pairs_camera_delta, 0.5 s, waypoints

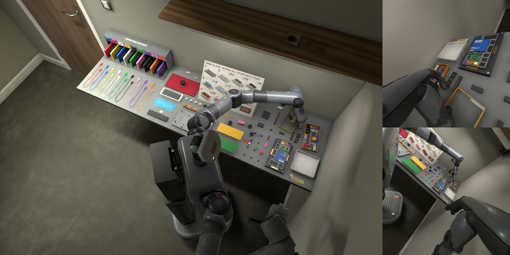R 325 380 1046, 9 67 74, 51 -66 54, 96, tips 17 -13 122, 29 106 123, 6 107 125, -18 107 121. L 632 -28 1602, -2 42 91, -54 -77 34, 23, tips 17 -19 108, 26 -74 109, 6 -44 75, -13 -40 67. Base. Camera 2304, -8 -47 -88

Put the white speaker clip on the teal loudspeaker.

R: position x=+0 y=+0 z=+0 thumb thumb_x=+0 thumb_y=+0 thumb_z=+0 index index_x=+0 index_y=+0 index_z=+0 ring ring_x=+0 ring_y=+0 ring_z=+0 | L: position x=-18 y=+15 z=-29 rotation rx=+7.9 ry=+10.0 rz=+33.1 grip=+1 thumb thumb_x=+0 thumb_y=+0 thumb_z=+1 index index_x=+0 index_y=+0 index_z=+0 middle middle_x=+0 middle_y=+0 middle_z=+0 ring ring_x=+0 ring_y=+0 ring_z=+0 | base forward=+0 left=+0 turn_left=+0.0
